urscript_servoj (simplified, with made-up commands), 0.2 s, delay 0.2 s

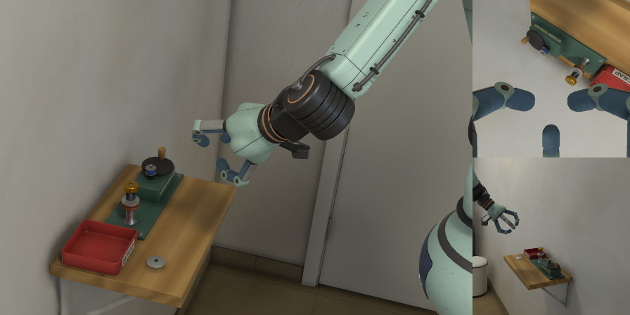R joints -48 14 117 -74 57 15, 440 216 198, 68 -35 -64, 22 94 -27, 36, tips 0 -26 133, 22 13 132, -23 13 133. Torso joints 262. Camera 141 1182 780, 22 -83 -51, -95 -31 9
servoj([-0.8311, 0.2421, 2.0465, -1.2923, 0.9933, 0.2600])
rq_move(190)
set_thumb([0.000, -0.026, 0.133])
set_index([0.022, 0.013, 0.132])
set_middle([-0.023, 0.013, 0.133])
set_torso([0.262])

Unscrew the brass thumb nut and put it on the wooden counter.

servoj([-0.6943, 0.2278, 2.0028, -1.2102, 0.7576, 0.8438])
set_thumb([0.000, -0.026, 0.132])
set_index([0.022, 0.013, 0.133])
set_middle([-0.022, 0.013, 0.133])
